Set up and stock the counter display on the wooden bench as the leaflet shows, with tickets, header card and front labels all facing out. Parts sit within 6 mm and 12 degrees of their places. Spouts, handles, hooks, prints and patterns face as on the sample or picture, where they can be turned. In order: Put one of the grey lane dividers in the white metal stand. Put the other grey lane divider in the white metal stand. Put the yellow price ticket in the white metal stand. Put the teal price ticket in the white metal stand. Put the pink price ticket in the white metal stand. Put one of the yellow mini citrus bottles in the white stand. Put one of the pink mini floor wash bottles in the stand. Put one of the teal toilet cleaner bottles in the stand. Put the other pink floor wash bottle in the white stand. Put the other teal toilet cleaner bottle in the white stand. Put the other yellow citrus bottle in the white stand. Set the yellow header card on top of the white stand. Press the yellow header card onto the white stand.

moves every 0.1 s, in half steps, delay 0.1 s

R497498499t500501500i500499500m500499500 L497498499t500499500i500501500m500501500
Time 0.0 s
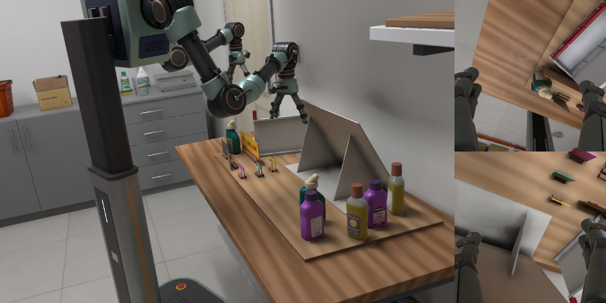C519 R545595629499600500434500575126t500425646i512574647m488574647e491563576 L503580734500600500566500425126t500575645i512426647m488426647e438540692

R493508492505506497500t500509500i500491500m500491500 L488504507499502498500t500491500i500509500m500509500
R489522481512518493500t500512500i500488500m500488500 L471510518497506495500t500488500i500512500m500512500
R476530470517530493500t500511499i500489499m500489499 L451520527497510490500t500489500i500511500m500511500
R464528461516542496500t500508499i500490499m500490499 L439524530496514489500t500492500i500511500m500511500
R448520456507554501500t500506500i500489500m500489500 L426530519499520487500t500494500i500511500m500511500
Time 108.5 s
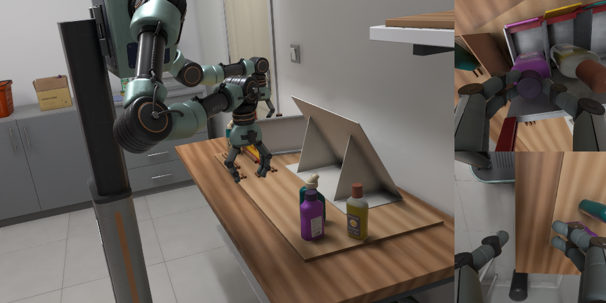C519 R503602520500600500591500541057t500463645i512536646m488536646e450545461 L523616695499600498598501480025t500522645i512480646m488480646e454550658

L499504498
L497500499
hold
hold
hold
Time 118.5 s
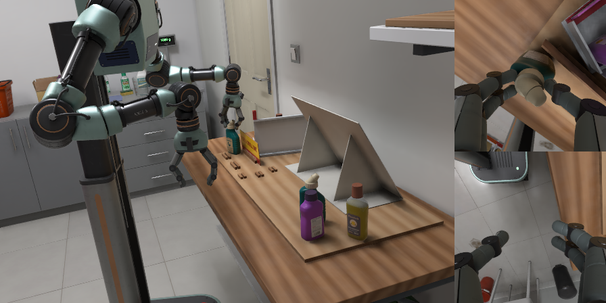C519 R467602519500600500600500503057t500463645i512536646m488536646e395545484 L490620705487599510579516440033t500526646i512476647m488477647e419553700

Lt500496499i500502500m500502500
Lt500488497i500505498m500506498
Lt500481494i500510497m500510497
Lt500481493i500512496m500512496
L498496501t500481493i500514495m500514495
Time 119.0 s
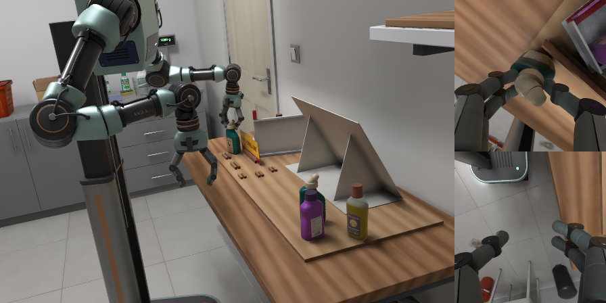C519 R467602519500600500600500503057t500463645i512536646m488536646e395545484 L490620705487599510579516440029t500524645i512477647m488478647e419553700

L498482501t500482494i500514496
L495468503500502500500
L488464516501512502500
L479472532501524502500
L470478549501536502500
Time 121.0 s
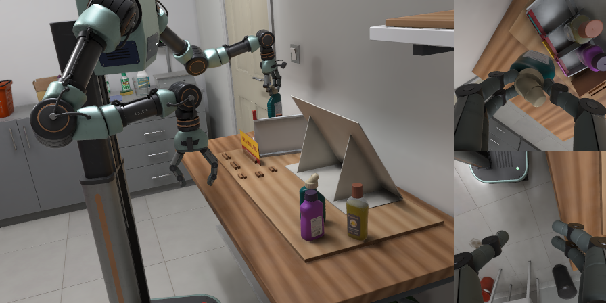C519 R467602519500600500600500503057t500463645i512536646m488536646e395545484 L545588720511599512433516428029t500524645i512477647m488479646e464544693

L565478415500560500500
L553492427500552500500
L539510446499536498500
L523528464499524498500
L508542482
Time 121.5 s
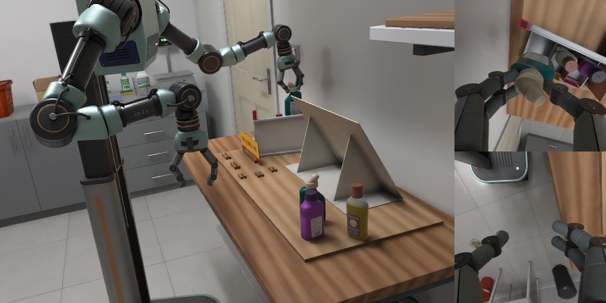C519 R467602519500600500600500503057t500463645i512536646m488536646e395545483 L561586701515599506407516466029t500524645i512477647m488479646e475543681

L501546490
L498538492
L497528490
L497512495
hold
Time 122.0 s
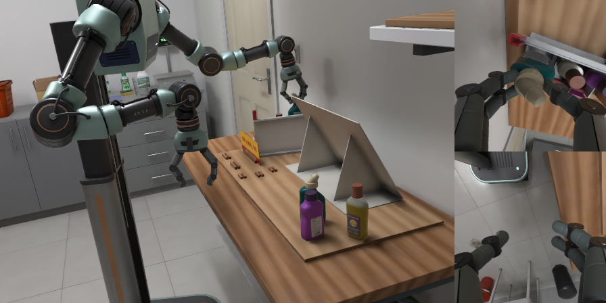C519 R467602519500600500600500503057t500463645i512536646m488536646e395545483 L562597698516599505407516468029t500524645i512477647m488479646e474544679

hold
hold
hold
L497514499
L498534497
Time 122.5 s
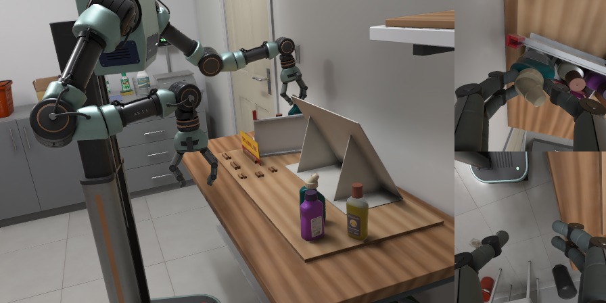C519 R467602519500600500600500503057t500463645i512536646m488536646e395545483 L562597698516599505407517468029t500524645i512477647m488479646e474545679

L498546492
L499544494
L498546497
L497544499500500500500
L496536497
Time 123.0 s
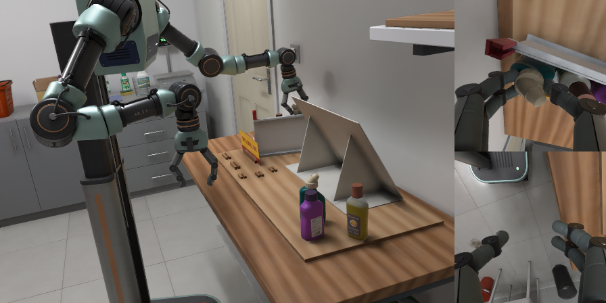C519 R467602519500600500600500503057t500463645i512536646m488536646e395545483 L562610697515599505407516468029t500524645i512477647m488479646e475545676

L496528497
L497520499
L499512498
L499504498
L497500499
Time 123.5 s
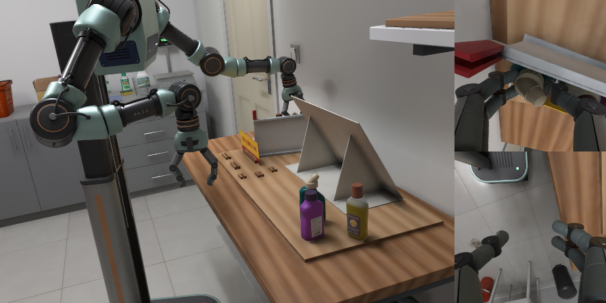C519 R467602519500600500600500503057t500463645i512536646m488536646e395545483 L562617697515599505407516468029t500524645i512477647m488479646e477544675

hold
hold
Rt500503500i500497500m500497500 L498502501t500487496i500511497m500510497
Rt500505500 Lt500495499i500504499m500503499
Rt500502500i500498500m500498500 Lt500501500i500499500m500499500
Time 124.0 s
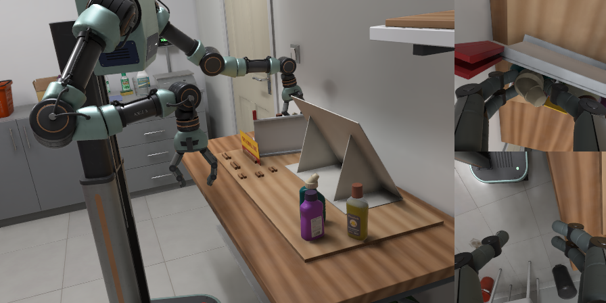C519 R467602519500600500600500503054t500464645i512535646m488535646e395545484 L562617697515599505407516468029t500524645i512477647m488479646e477544675

Rt500506499i500495499m500495499 Lt500502500i500498500m500498500
Rt500499500i500499500m500499500 Lt500503500i500497500m500497500
Ri500501500m500501500 Lt500504500i500496500m500496500
Lt500508500i500492500m500491500
Lt500506500
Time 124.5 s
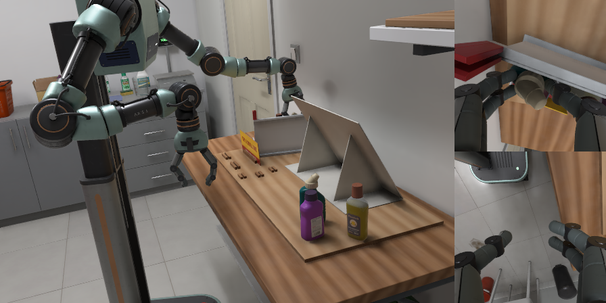C519 R467602519500600500600500503050t500466645i512533646m488533646e395545484 L562617697515599505407516468038t500529646i512473647m488474647e477544675

hold
hold
R502498499500498500500 L498494501
R522500499500492500500 L497476499
R550502499500482500500 L497454499
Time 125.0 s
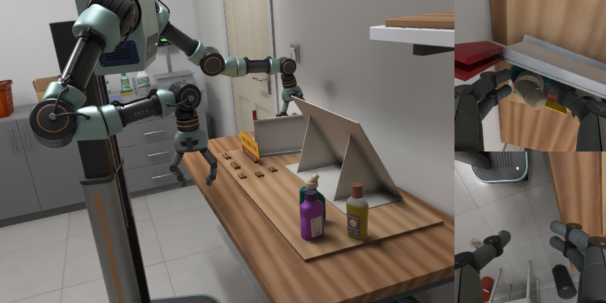C519 R467602518500600500600500504051t500465645i512534646m488534646e396546485 L562616697515599505407516468049t500534646i512467647m488467647e476544675

R581504498500472500500 L497434499
R606506497499462498500 L496426500
R621506499499454498500 L484430495498496501500
R621504499500450500500 L465440490498492501500
R624504497499446498500 L432450481497484502500
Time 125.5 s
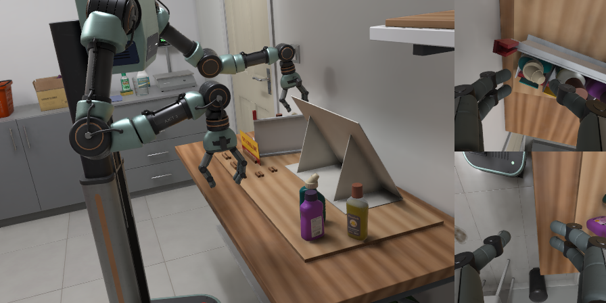C519 R493604518500600500594500535052t500465645i512534646m488534646e420564503 L560600696515599505407516466050t500534646i512467647m488467647e471548678

R622504496499446498500 L405460473495476503500
R620504497499446498500 L387468470496474505500
R622504496499446498500 L380476466494478506500
R617504496499450498500 L379488465494488506500
R610504496499456498500 L379494465497498506500
